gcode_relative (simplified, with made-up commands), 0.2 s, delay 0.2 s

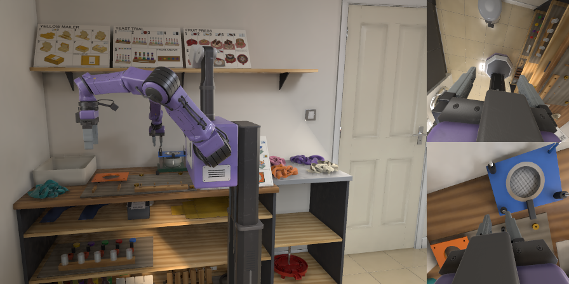R 250 -759 1042, -3 -35 -94, -99 10 0, 33. L 499 98 1207, 0 0 -100, 0 -100 0, 94. Base. Camera 273 1319 1417, -18 -97 -17, -98 18 0

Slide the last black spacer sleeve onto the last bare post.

T1 G91 G1 X2.3 Y22.6 Z-36.5 A-0.5 B-0.2 C0.0 S32.6
